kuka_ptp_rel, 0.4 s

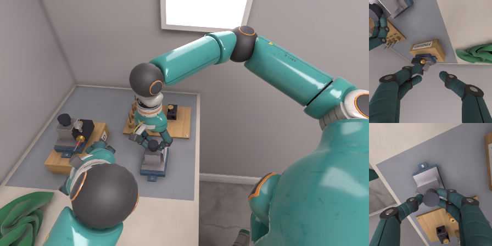R joints 116 40 -78 92 99 -89 66, 485 -8 103, 2 -2 -100, 98 19 2, 23, tips 0 -21 145, 12 20 146, -12 19 146. L joints 71 64 -21 134 56 -94 -16, 518 172 202, 73 -19 -65, 3 97 -25, 34, tips 0 26 146, 12 -25 147, -12 -25 147. Torso joints 429. Base. Camera 224 253 587, 35 -59 -73, -83 -56 4

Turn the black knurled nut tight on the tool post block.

R: PTP_REL {A1 1.50, A2 -0.15, A3 -2.45, A4 -1.16, A5 2.15, A6 1.61, A7 48.85}
R: GRIP(8.1)
R: SET_thumb({thumb_x 0.0, thumb_y -1.2, thumb_z 0.8})
L: PTP_REL {A1 -0.11, A2 -0.06, A3 -0.12, A4 -0.04, A5 -0.12, A6 0.08, A7 -0.01}
L: GRIP(34.0)
